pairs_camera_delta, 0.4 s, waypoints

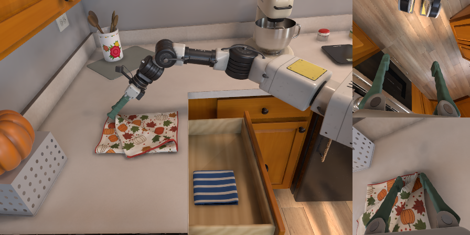R -258 -26 1059, -66 65 38, 5 -46 88, 51. L 499 369 535, 9 79 61, 68 40 -61, 124. Camera 1561, -8 -79 -61

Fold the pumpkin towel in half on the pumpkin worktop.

R: position x=+2 y=-15 z=-27 rotation rx=-0.1 ry=+0.0 rz=+0.1 grip=-3 | L: position x=+0 y=+0 z=+0
